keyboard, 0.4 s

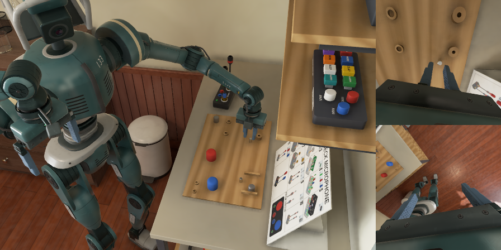R -339 619 567, 0 100 0, -60 0 -80, 110. L 191 1099 1062, 0 100 0, 91 0 -42, 26. Base. Camera 1152, -4 69 72, 100 6 0

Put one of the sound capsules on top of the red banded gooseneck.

L> d4 f16 w4
